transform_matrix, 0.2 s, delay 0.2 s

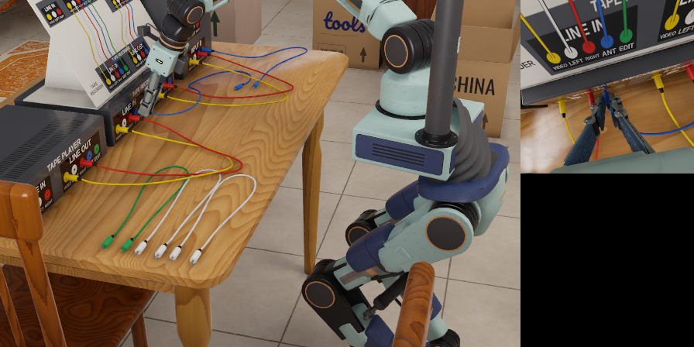R 611 219 813, 41 9 -91, 21 -98 0, 11. Base. Camera -494 1634 1571, 43 -77 -47, -88 -48 -1
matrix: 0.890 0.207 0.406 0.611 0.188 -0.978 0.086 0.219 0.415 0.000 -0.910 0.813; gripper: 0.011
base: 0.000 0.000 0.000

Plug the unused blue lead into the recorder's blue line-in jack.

matrix: 0.887 0.209 0.413 0.620 0.189 -0.978 0.089 0.221 0.422 -0.001 -0.907 0.813; gripper: 0.005
